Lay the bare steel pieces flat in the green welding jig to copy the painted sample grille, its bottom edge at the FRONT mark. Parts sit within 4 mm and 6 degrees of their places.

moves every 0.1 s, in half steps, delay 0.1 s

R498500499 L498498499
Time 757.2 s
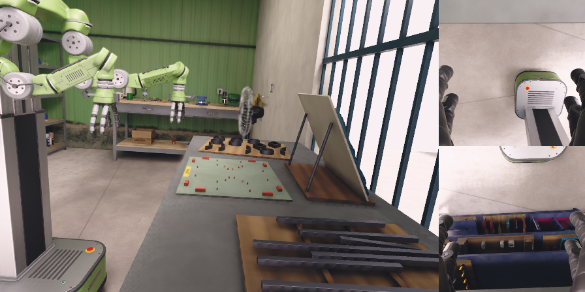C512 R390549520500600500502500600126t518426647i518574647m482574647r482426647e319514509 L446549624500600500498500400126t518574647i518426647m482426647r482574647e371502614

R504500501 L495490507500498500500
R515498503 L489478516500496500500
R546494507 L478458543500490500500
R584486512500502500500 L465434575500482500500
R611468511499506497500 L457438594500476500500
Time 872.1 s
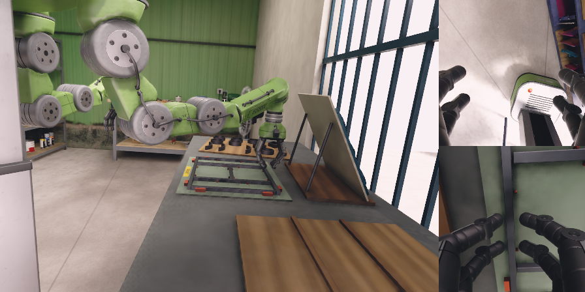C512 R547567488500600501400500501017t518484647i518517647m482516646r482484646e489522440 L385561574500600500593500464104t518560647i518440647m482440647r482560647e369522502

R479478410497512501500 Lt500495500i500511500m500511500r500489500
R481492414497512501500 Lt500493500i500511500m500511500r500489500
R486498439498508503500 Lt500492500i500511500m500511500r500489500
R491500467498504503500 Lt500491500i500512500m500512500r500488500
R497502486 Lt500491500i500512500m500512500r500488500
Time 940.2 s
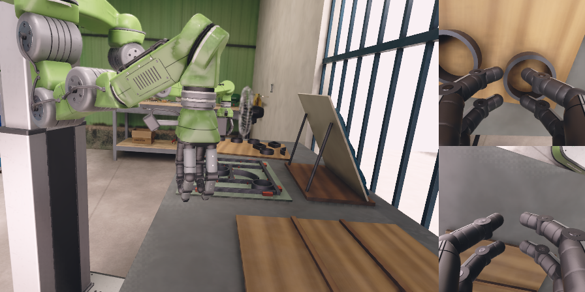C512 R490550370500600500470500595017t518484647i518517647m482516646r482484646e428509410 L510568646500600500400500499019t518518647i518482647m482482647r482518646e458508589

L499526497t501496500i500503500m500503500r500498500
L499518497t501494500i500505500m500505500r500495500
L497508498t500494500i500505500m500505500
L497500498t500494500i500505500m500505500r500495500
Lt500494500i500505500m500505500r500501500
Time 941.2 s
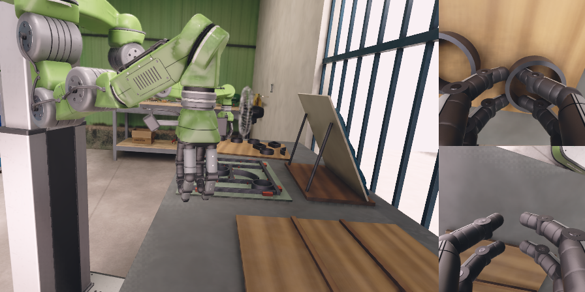C512 R490550370500600500470500595017t518484647i518517647m482516646r482484646e428509410 L511574646500600501400500500005t518511647i518489647m482491647r482515646e458510589

Lt501467478i500543468m500541468r500458470
L498494496t501473484i500535477m500534477r500467480
L496494495t502472483i500537475m500536475r500466478
Lt502475485i500533479m500532479r500470482
hold
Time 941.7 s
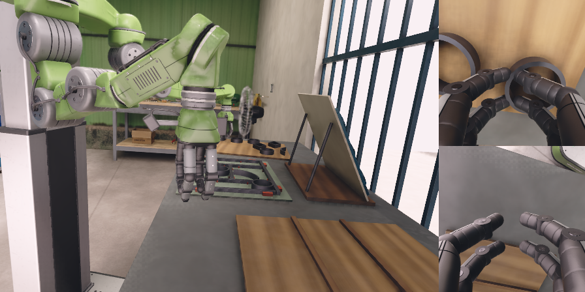C512 R490550370500600500470500595017t518484647i518517647m482516646r482484646e428509410 L511573646500600501400500500000t517508646i518492646m482492646r482510645e458511588

hold
L497484498
L499470494
L508458478
L517452458499500502500t502473484i500535477m500534477r500468480
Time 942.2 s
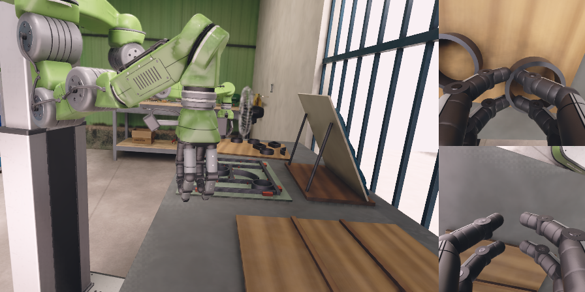C512 R490550370500600500470500595017t518484647i518517647m482516646r482484646e428509410 L511570645500600501400500500000t517508646i518491646m482492646r482510645e458510588

L533464428t502470481i500538473m500538472r500464476
L548484399498500503500t502467477i500542468m500541467r500460471
L550496386t502466476i500543466m500543465r500459469
L548496382496500502500
L540498382
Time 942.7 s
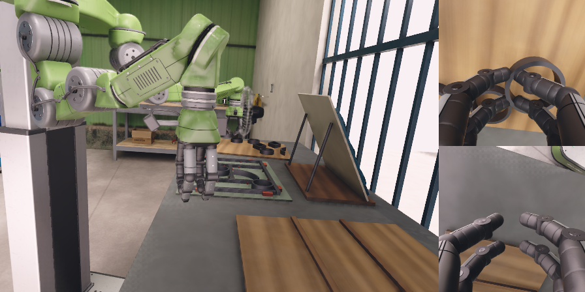C512 R490550370500600500470500595017t518484647i518517647m482516646r482484646e428509410 L522564621499600500400499500000t517507646i518492645m482492645r482510645e461511576

L533498382496500502500
L523498382
L516496382498500503500
L505498384497500505500
L495498385
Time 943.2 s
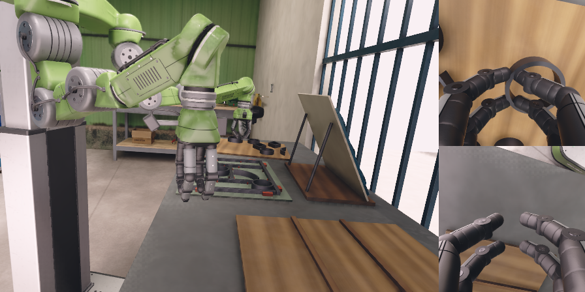C512 R490550370500600500470500595017t518484647i518517647m482516646r482484646e428509410 L529564593497600499400497500000t517507646i518492645m482492645r482510645e462513560

L484498387496500502500
L473498389495500504500
L460498389
L451498391
L444498391497500505500
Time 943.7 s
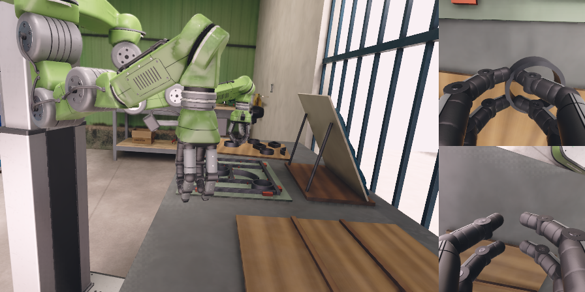C512 R490550370500600500470500595017t518484647i518517647m482516646r482484646e428509410 L523564559496600497400496500000t517507646i518492645m482492645r482510645e453515544

L436500392
L427500394495500504500
L425500397495500504500
L434506413497500505500
L447512432
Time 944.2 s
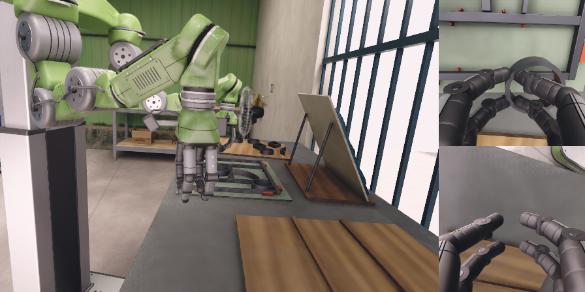C512 R490550369500600500470500595017t518484647i518517647m482516646r482484646e428509410 L504564530494600495400494500000t517507646i518492645m482492645r482510645e435522533

L468518458497500505500
L485518483
L493512495i499542467m499542466r499459469
hold
Li499542467m499542466r499459469
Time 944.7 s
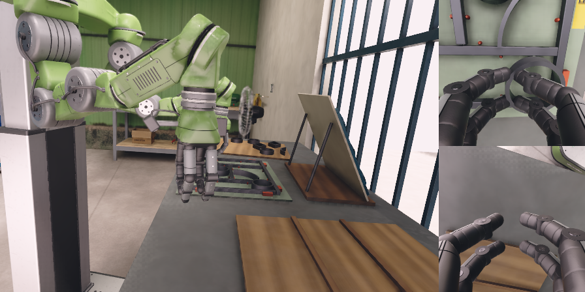C512 R490550369500600500470500595017t518484647i518517647m482516646r482484646e428509410 L499568522492599494400492500000t517507646i518492645m482492645r482510645e429527531

Li499543467m499542466r499459469
Li499543467m499542466r499459469
L499498502i499542467m499542466r499459469
L501500503i499542467m499542466r499459469
L501502506i499542467m499542466r499459469
Li499542467m499542466r499459469
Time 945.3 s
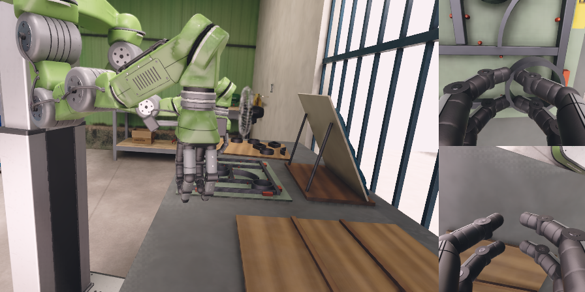C512 R490550369500600500470500595017t518484647i518517647m482516646r482484646e428509410 L499568523492599494400492500000t517507646i518492645m482492645r482510645e430527531

Li499542467m499542466r499459469
Li499542467m499542466r499459469
Li499542467m499542466r498459469
L497498501i498542467m498542466r498459469
L494500501499500497500i498542467m498542466r498459469
L494500501501500496500i498542467m498542466r498459469
L496504502t503466476i498542467m498542466r498459469
